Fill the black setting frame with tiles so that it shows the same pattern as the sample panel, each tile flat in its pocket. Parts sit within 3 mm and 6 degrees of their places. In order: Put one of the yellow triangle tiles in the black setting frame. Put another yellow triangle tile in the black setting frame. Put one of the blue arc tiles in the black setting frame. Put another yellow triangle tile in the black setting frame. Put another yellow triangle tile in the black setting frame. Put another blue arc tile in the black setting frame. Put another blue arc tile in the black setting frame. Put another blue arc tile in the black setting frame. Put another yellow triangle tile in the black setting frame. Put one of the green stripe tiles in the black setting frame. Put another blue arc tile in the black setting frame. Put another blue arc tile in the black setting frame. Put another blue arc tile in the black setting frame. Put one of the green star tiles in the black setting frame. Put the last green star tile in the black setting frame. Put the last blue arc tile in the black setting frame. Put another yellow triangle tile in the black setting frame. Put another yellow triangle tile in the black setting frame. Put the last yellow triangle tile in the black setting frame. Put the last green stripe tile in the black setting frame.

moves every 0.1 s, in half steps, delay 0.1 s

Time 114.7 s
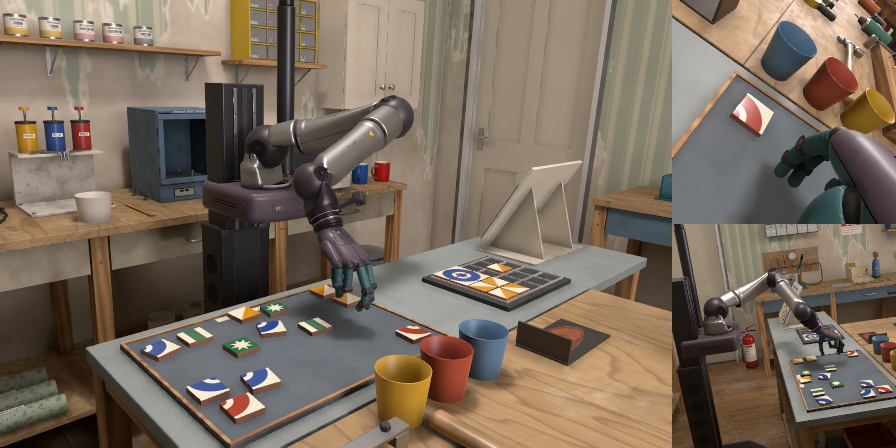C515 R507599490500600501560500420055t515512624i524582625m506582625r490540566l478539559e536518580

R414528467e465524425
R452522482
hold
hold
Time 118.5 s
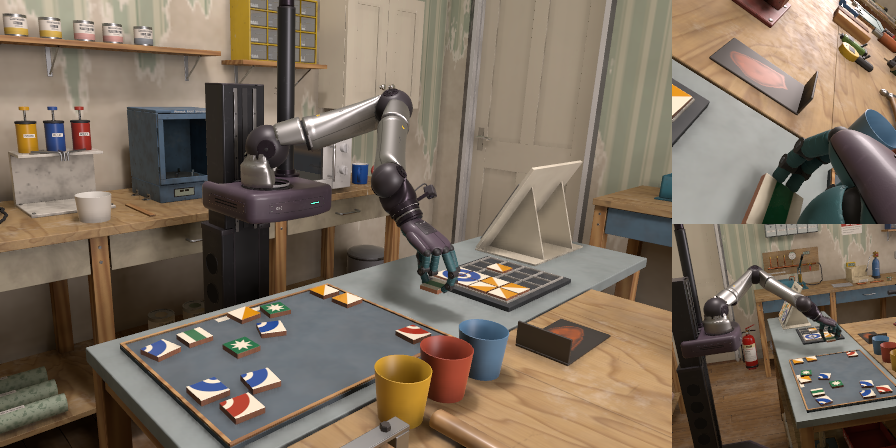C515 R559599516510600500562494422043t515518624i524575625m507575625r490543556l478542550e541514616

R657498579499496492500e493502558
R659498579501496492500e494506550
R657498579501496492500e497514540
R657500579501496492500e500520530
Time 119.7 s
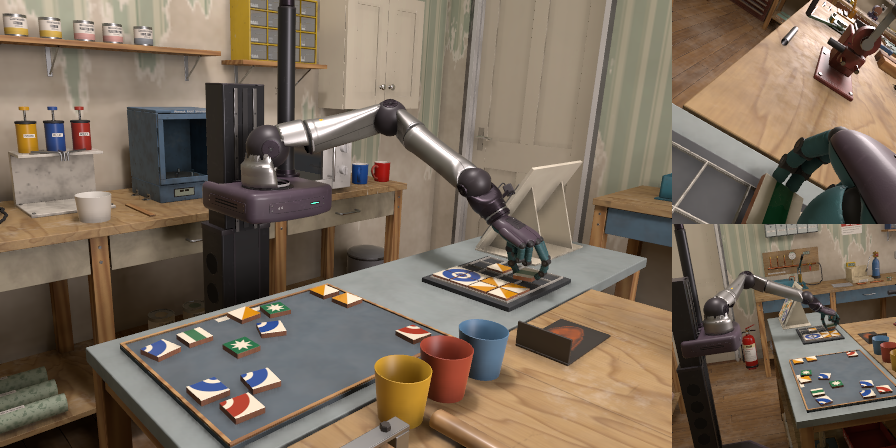C515 R615602544518598500564488424043t515518624i524575625m507575625r490543556l478542550e540521631

hold
R498512498
R498522498500502502500
R498526498
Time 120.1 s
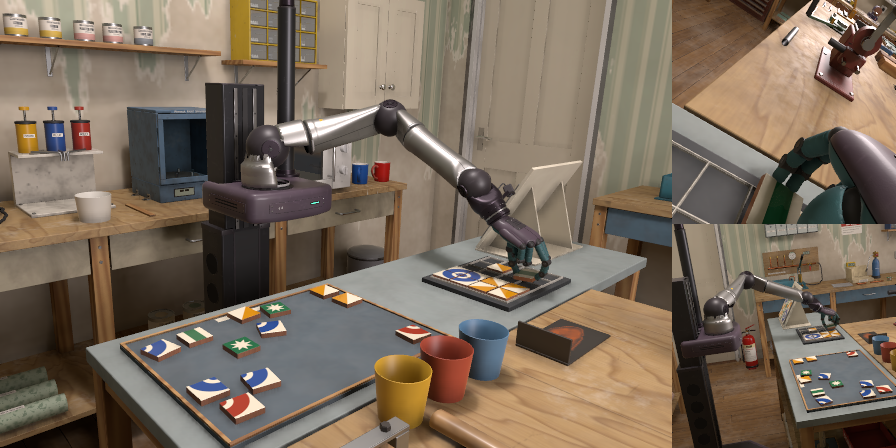C515 R616602544518598500564488424043t515518624i524575625m507575625r490543556l478542550e540521631

R496520498
R494512499
R492506501500500502500
R496504501500500512500
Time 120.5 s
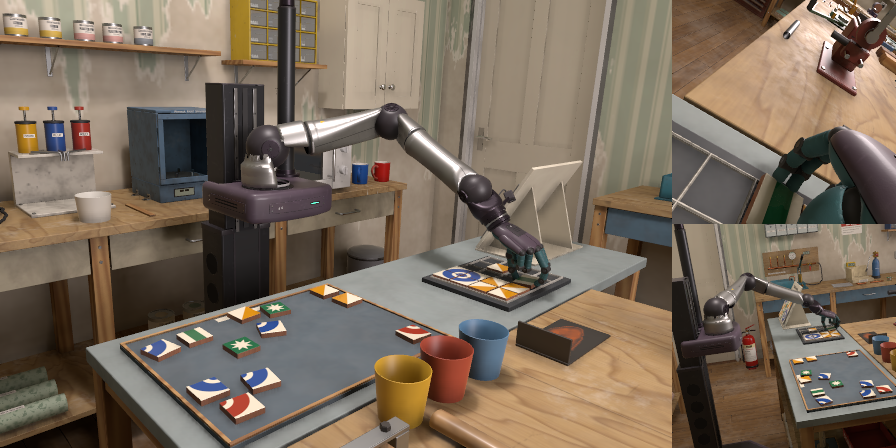C515 R616606544517599500564489424043t515518624i524575625m507575625r490543556l478542550e541523630

R500504502499500524500t501509499i499496500m499495499
R502502500499500522500t500503500i500499500m500498500
R500500500498500516500t500499500i500501500m500501500
R496498499t500497500i500503500m500503500
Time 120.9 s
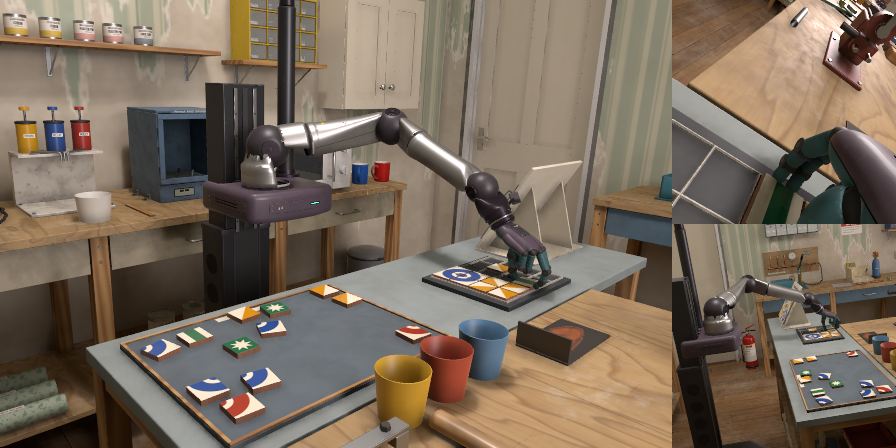C515 R615607544507600500565495424044t515517624i524576625m506576626r490543556l478542550e542527630

Rt500495500i500505500m500505500
Rt500495500i500505500m500505500r500498504l500498504
R498498500t500497500i500503500r500499504l500499503
Rr500498507l501498505
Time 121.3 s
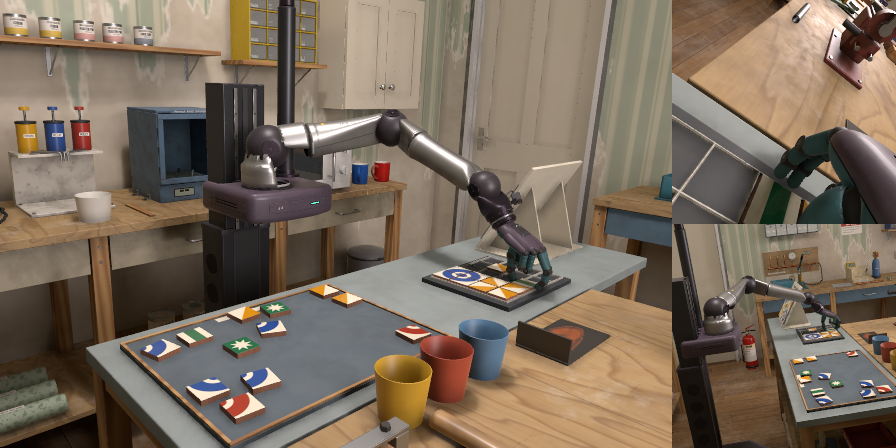C515 R615607544505600499565496424054t515512624i524581625m506581626r490542558l478541553e542528630

Rr500499504
Rr500500503l500500502
Rr500500502l500500502
Rr500500502l500499502
Rr500500502l501499503
Rr500500502
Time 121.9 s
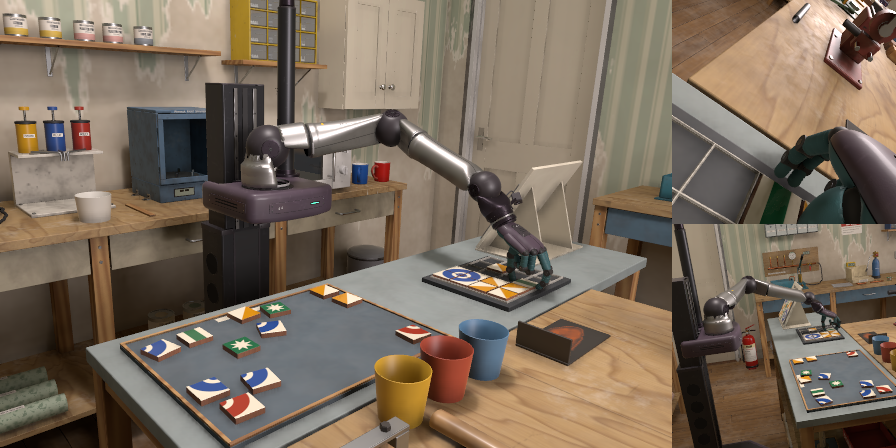C515 R615607544505600499565496424055t515511624i524581625m506582626r490541564l478539558e542528630

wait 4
R496496499
hold
hold
R496498499
hold
hold
R496482499
R490466497
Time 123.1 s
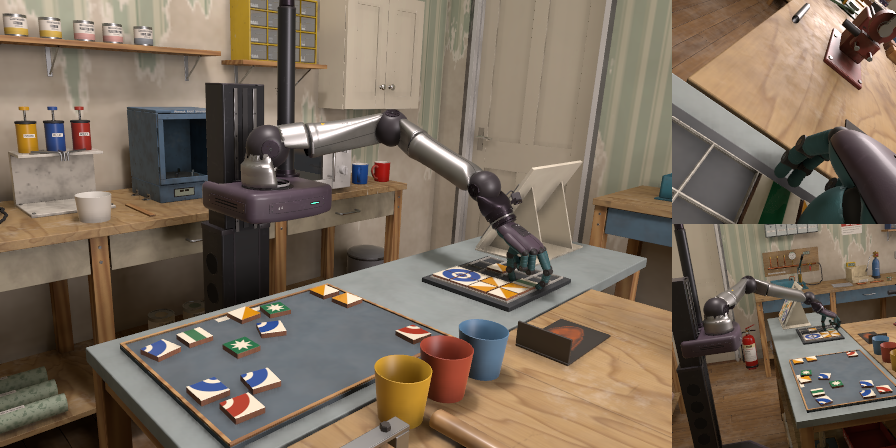C515 R615607544505600499565496424055t515511624i524581625m506582626r490541566l479539560e542528630

R467452478
R435450455
R398462429
R372478411
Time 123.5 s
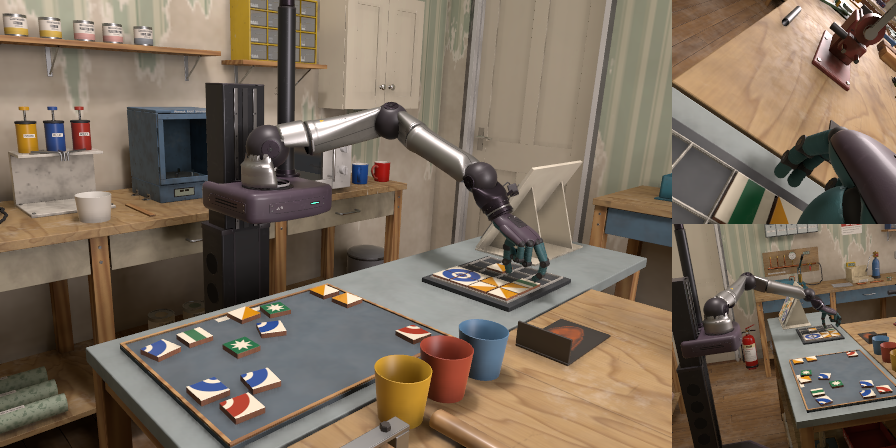C515 R610600540505600499565496424055t515511624i524581625m506582626r490541566l479539560e541523630

R357490401
R352496396500500502500
R348498396e492458418
R348500396e495474417
